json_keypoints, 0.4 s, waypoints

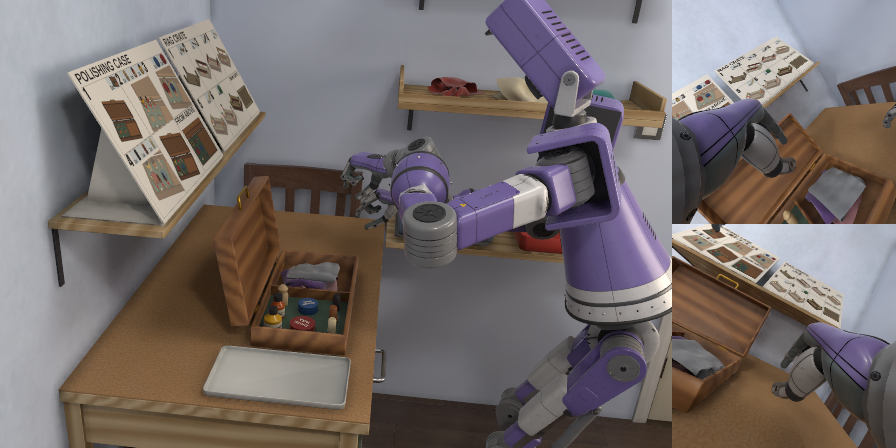R 568 -135 115, 63 37 -68, 67 20 72, 15, tips 15 26 124, 15 68 125, 6 44 75, -10 40 66. L 518 103 291, 46 -11 -88, -86 20 -47, 14, tips 15 -26 124, 16 -67 126, 6 -44 74, -10 -40 66. Base. Camera 15 1474 826, 34 -85 -39, -92 -39 5
{"right": {"points": [492.4, -179.4, 197.2, 556.0, -138.4, 102.4, 579.5, -131.5, 127.7], "thumb": [14.7, 25.6, 124.4], "index": [15.5, 67.9, 125.2], "middle": [6.5, 43.7, 74.5], "ring": [-9.9, 40.1, 66.0]}, "left": {"points": [462.8, 115.8, 397.5, 502.8, 106.5, 283.5, 532.2, 99.7, 299.4], "thumb": [15.1, -26.4, 124.1], "index": [15.6, -67.3, 125.5], "middle": [5.8, -43.7, 73.9], "ring": [-10.1, -40.1, 65.7]}, "base": [0.0, 0.0, 0.000]}

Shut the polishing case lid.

{"right": {"points": [492.8, -179.4, 196.9, 556.3, -138.4, 102.0, 579.9, -131.4, 127.4], "thumb": [14.8, 25.4, 124.4], "index": [15.4, 68.0, 125.2], "middle": [5.7, 43.5, 74.3], "ring": [-9.9, 40.4, 65.6]}, "left": {"points": [595.9, 174.1, 434.6, 634.8, 180.0, 320.0, 665.1, 184.7, 335.7], "thumb": [15.3, -26.5, 124.2], "index": [15.4, -66.9, 125.5], "middle": [5.7, -43.6, 73.9], "ring": [-10.0, -40.0, 65.6]}, "base": [-0.4, 0.0, 0.000]}
